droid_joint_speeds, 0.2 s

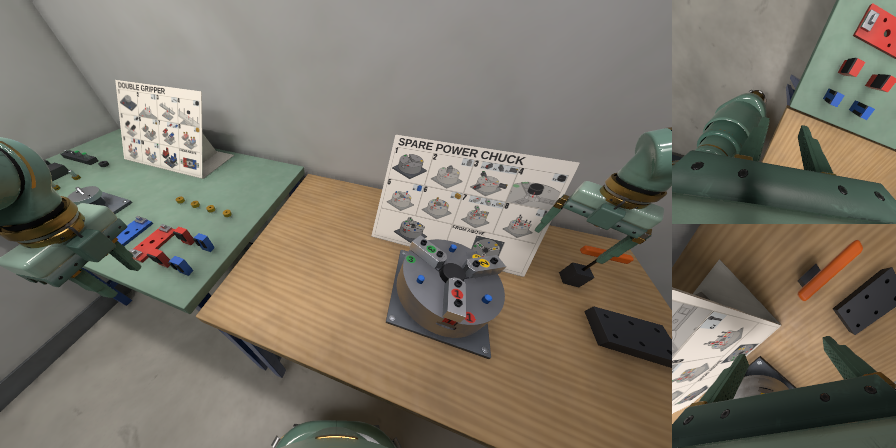R joints 89 74 -81 85 -128 111 23, 469 -508 160, -1 0 -100, -74 -67 0, 104. L joints 107 86 -94 129 131 -114 -19, 348 376 196, -1 0 -100, 99 -17 0, 42. Torso joints 322. Base. Camera 152 1 538, 69 1 -72, 1 -100 0

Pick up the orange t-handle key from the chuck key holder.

[0.09, -0.01, -0.13, -0.87, 0.11, -0.09, -1.94, 0.06, 0.00, 0.00, 0.00, 0.00, 0.00, 0.00, 0.00, 0.62, 0.000, 0.000, 0.000, 0.00]
